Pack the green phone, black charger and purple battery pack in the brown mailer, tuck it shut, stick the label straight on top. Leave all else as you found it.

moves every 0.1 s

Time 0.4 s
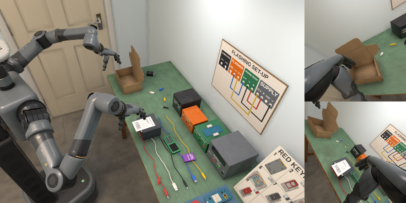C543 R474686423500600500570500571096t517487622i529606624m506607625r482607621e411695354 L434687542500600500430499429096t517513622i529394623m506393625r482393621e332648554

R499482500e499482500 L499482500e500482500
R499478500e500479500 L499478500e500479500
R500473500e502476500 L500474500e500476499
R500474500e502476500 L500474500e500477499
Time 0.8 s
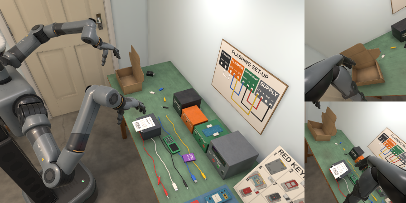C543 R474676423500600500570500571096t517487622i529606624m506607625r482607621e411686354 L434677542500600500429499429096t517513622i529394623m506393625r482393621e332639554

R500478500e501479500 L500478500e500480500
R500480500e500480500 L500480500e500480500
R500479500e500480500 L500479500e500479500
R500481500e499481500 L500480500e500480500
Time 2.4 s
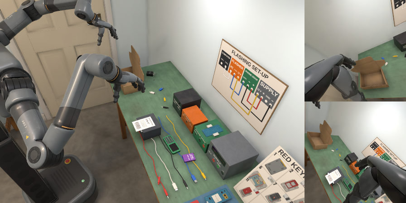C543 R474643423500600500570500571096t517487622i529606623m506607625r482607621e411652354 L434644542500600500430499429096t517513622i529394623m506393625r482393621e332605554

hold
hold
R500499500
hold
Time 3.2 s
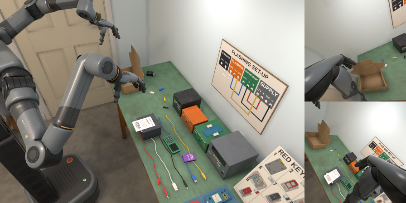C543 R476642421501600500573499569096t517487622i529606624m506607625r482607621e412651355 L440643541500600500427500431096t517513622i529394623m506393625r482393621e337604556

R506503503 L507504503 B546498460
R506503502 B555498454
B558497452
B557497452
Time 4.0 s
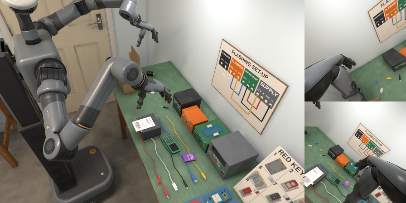C543 R500644411499600500586501551096t517487622i529606623m506607625r482607621e420651361 L493645536499600500414499450096t517513622i529394623m506393625r482393621e397604574

R495497500 L494497500
hold
hold
hold
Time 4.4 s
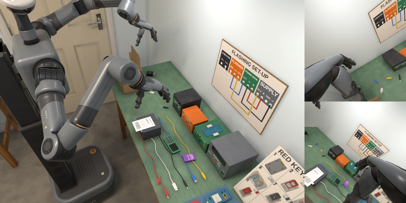C543 R499643411500600500586500550096t517487622i529606623m506607625r482607621e421651361 L491643536500600500414500450096t517513622i529394623m506393625r482393621e397604574

hold
hold
hold
R498499499 L498498499
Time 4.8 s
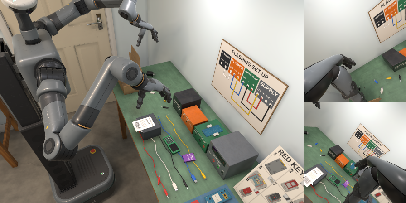C543 R500643411500600500586500550096t517487622i529606623m506607625r482607621e421651361 L492644536499600500414499450096t517513622i529394623m506393625r482393621e397604574

hold
R501501501t500501501i500499501m500498500r500498500
R505512503500501500500t500504501i500496501m500493500r500495500 L501501501
R510526505500503500500t500507502i499493501m500495500
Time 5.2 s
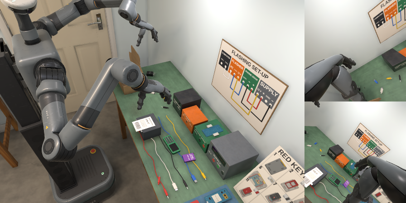C543 R501647412500600500587500549096t517490623i529603624m506603625r482603621e420652361 L492644536499600500414499450096t517513622i529394623m506393625r482393621e397604574

R514538506500505500500t500508501i499493501m500495500r500495500
R516544507500506500500t500504501i500498500m500499500r500495500
R517548508500506500500t500509501i500497501m500497500
R518548509500506499500t500501500i500499500m500497500
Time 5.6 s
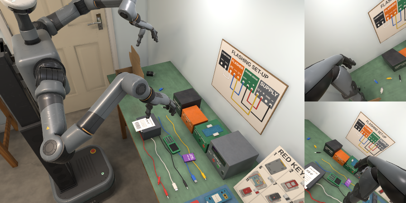C543 R508666415499600500591501542084t517498624i528598625m506600625r483598621e418655361 L492644536499600500414499450096t517513622i529394623m506393625r482393621e397604574

R518548509500506499500t500505501i500496501m500498500r500499500 L500500500
R518549508500507499500t500497499i500501499m500499500
R518549508500507499500i500500499m500499500e504506504
R518549508500506499500
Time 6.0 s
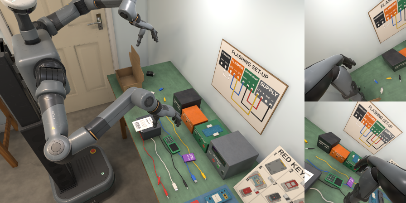C543 R516687418499600500594501533083t517497624i528596625m506598625r483597621e419658363 L492644536500600500414499450096t517513622i529394623m506393625r482393621e397604574

R518548508500506499500
R518548509500506499500
R518548509500506499500
R518546508500506499500
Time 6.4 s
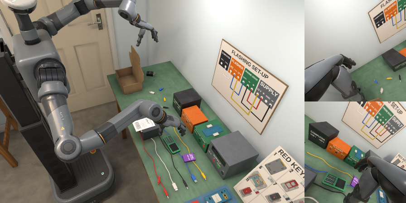C543 R522705422499600500597501526084t517496623i528596624m506597625r483597621e423664367 L492644536499600500414499450096t517513622i529394623m506393625r482393621e397604574

R515540507500505499500
R512531506500504499500
R507518504
R502506501
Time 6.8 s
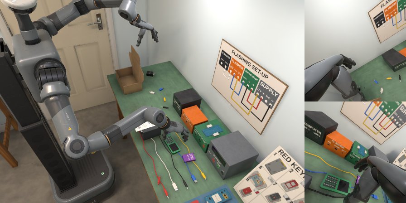C543 R528719424500600499598500520084t517496623i528596624m506597625r483597621e426670373 L492644536499600500414499450096t517513622i529394623m506393625r482393621e397604574

hold
hold
hold
hold
R500513506
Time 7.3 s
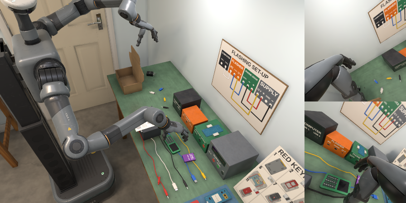C543 R528719424500600499598500520084t517496623i528596624m506597625r483597621e426670373 L492644536499600500414499450096t517513622i529394623m506393625r482393621e397604574

R499527512
R498534513
R498535510500499500500
R499532506
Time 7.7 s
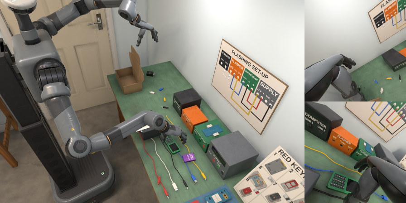C543 R527732429500600500598500520084t517496623i528596624m506597625r483597621e426676378 L492644536499600500414499450096t517513622i529394623m506393625r482393621e397604574

R500526502
R500514500
R499504500
hold
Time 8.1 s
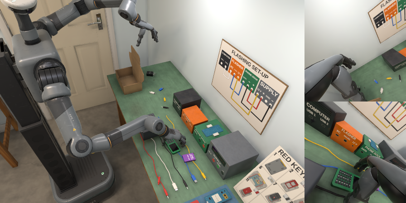C543 R527739429500600500598500521084t517496623i528596624m506597625r483597621e426679381 L492644536499600500414499450096t517513622i529394623m506393625r482393621e397604574

hold
R500500500
hold
R500501500
R500503500
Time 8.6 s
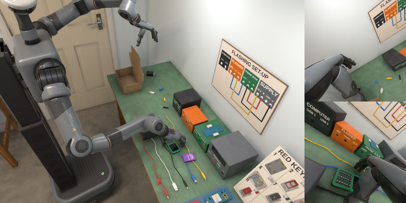C543 R527740429500600500598500521084t517496623i528596624m506597625r483597621e426679381 L492644536499600500414499450096t517513622i529394623m506393625r482393621e397604574

R500505500
R500506500
R500506500
R500505500
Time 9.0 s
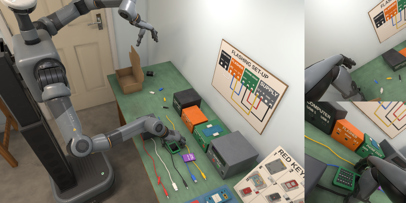C543 R527742429500600500598500521084t517496623i528596624m506597624r483597621e426680382 L492644536499600500414499450096t517513622i529394623m506393625r482393621e397604574

R500500500
hold
R500500500
hold
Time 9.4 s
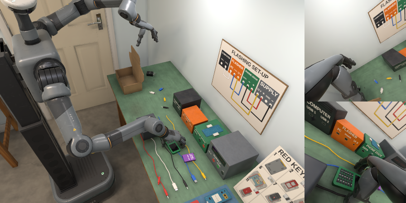C543 R527742429500600500598500521084t517496623i528596624m506597624r483597621e426680382 L492644536499600500414499450096t517513622i529394623m506393625r482393621e397604574

hold
hold
R500498500t500504500i500495500m500497500r500497500
R500496500t500510500i499490500m500491500r501492500
Rt500513500i499486500m500488500r501488500
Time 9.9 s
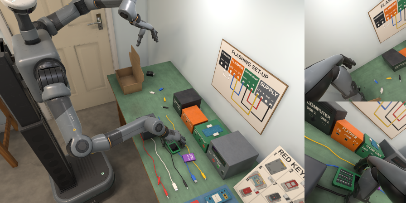C543 R527741429500600500598500521076t517500623i528591624m506594624r483594621e426679381 L492644536499600500414499450096t517513622i529394623m506393625r482393621e397604574

Rt500513500i499486500m500488500r501488500
Rt500512500i499487500m500488500r501488500
Rt500511500i499495500m500488500r501488500
Rt500497500i500496500m500495500r500502500
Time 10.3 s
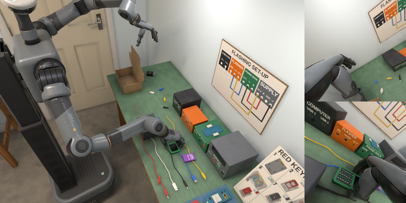C543 R527741429500600500598500521050t517512624i526577624m506580625r484582621e426679381 L492644536499600500414499450096t517513622i529394623m506393625r482393621e397604574

Rt500503500i500498500m500501500r500499500
Rt500515498i499493499m500499499r500499499
Rt501526496i499489498m500496498
Rt502527495i499487497m500493498r500496499
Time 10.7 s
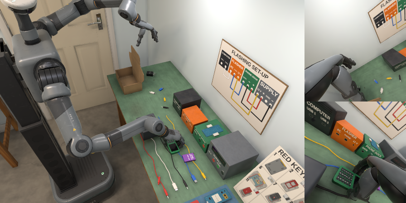C543 R527741429500600500598500521049t517513623i526576624m506579625r484581621e426679381 L492644536499600500414499450096t517513622i529394623m506393625r482393621e397604574

Rt502527495i499484497m500491498
R500497500
R500483500r500496500
R499467501m500492499
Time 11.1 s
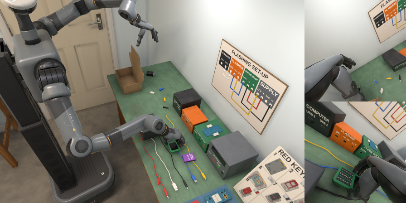C543 R527736429500600500598500521047t517513623i526575624m506578624r484580621e426679380 L492644536499600500414499450096t517513622i529394623m506393625r482393621e397604574

R496456505
R492453511
R483462523500499501500
R475474535
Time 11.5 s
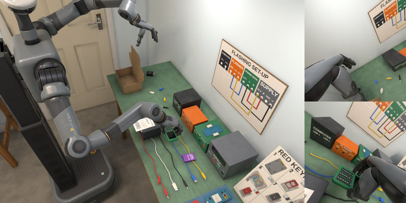C543 R522719436500600500598500521047t517513624i526575624m506578625r484580621e426675377 L492644536499600500414499450096t517513622i529394623m506393625r482393621e397604574

R471482541500498500500
R470484543e502506506
R469485543500498500500
R469486542
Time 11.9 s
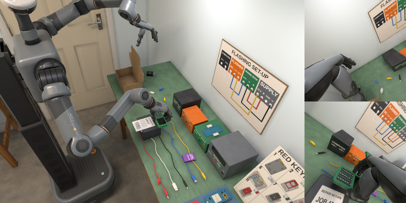C543 R508712455501600500597499524047t517513624i526575624m506578625r484580621e427677380 L492644536499600500414499450096t517513622i529394623m506393625r482393621e397605574

R469486542500498501500
R469486543
R470485543501498500500
R470485542501498500500
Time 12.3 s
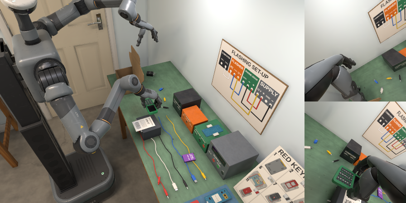C543 R495706473501600500597499526047t517513624i526575624m506578625r484580621e431682388 L492644536499600500414499450096t517513622i529394623m506393625r482393621e397604574

R469486542500498501500t503526495i499486497e515508527
R469486542e517507531
R470486543500498500500
R471488544
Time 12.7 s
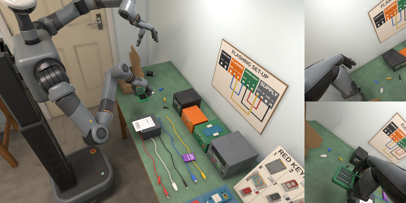C543 R483700489500600500596500528047t517513624i526575624m506578625r484580621e437686401 L492644536499600500414499450096t517513622i529394623m506393625r482393621e397604574

R471491545500498500500
R473495546500498501500
R476500548500498501500
R478504549500498500500e507501542
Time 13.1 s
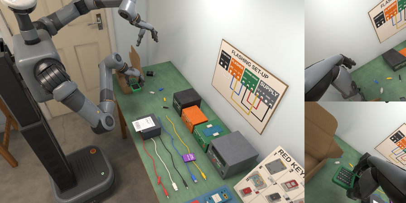C543 R472698509500600500595500530047t517513624i526575624m506578625r484580621e441689420 L492644536499600500414499450096t517513622i529394623m506393625r482393621e397604574

R480508549501498500500e505499540
R482511549501498500500e501498540
R484513549501498500500e498497540
R484513549501498500500e496496540
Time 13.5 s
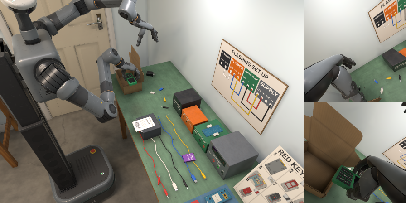C543 R463704533500600500594500533047t517513624i526575624m506578625r484580621e442688438 L492644536499600500414499450096t517513622i529394623m506393625r482393621e397604574

R483513550501498500500e501490539
R483513549501498500500e511480537
R485513548501498500500e510477537
R486513546501498501500e499482537
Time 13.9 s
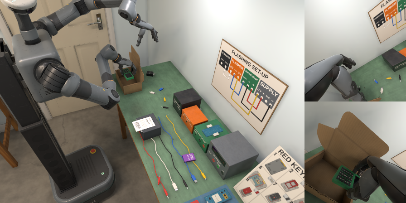C543 R456709552500600500593500536047t517513624i526575624m506578625r484580621e444681455 L492644536499600500414499450096t517513622i529394623m506393625r482393621e397604574

R487511539
R490508530501499500500
R495504516
hold
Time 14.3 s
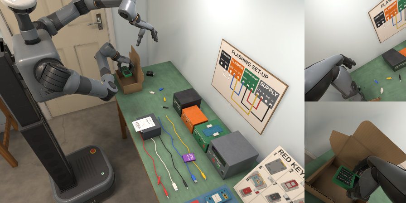C543 R452713566500600500593500537047t517513624i526575624m506578625r484580621e440677467 L492644536499600500414499450096t517513622i529394623m506393625r482393621e397604574

hold
hold
hold
hold
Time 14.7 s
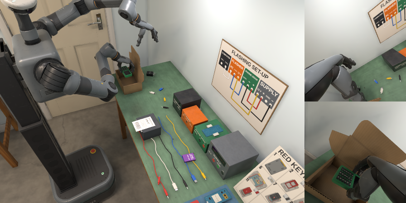C543 R452713565500600500593500537047t517513624i526575624m506578625r484580621e440677466 L492644536499600500414499450096t517513622i529394623m506393625r482393621e397604574

R502513502500499500500
R504528504
R504539504500499500500
R502542503
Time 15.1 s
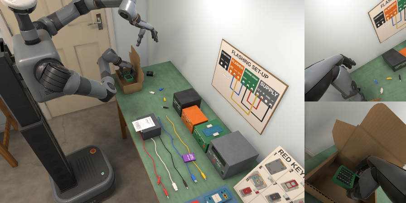C543 R453726567500600500592500538047t517513624i526575624m506578625r484580621e438678466 L492644536499600500414499450096t517513622i529394623m506393625r482393621e397604574

R501538501e495504500
R500529500e497502500
R500522499e500499501
R500517500t501519497i499489498m500494499r500498500e504496502
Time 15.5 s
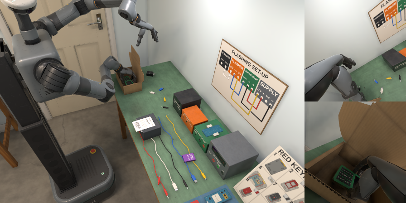C543 R453738567500600500592500538047t517513624i526575624m506578625r484580621e437679467 L492644536499600500414499450096t517513622i529394623m506393625r482393621e397604574

R501509500t500507500i500496500m500498500r500499500e504496501
Rt500499500i500501500m500501500r500501500
Rt500499500i500501500m500501500r500501500
Rt500499500i500502500m500502500r500502500
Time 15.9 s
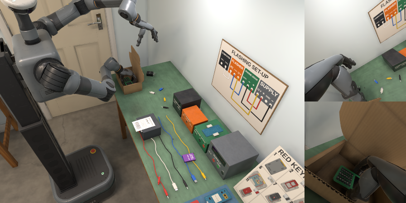C543 R453739567500600500592500539051t517511624i526577625m506580625r484581621e438678467 L492644536499600500414499450096t517513622i529394623m506393625r482393621e397604574

Rt500498500i500502500m500502500r500503500
Rt500495500i501507500m500505500r499506500
Ri501508500m500507500r499506500
Ri501507500m500505500r500503500
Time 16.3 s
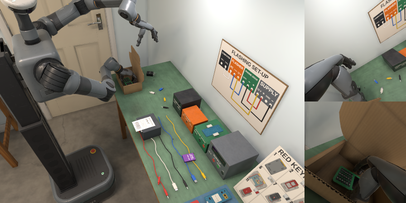C543 R453739567500600500592500539060t517507624i527583625m506584625r484586621e438678467 L492644536499600500414499450096t517513622i529394623m506393625r482393621e397604574

Rt500499500
hold
hold
R500484500
R499466499
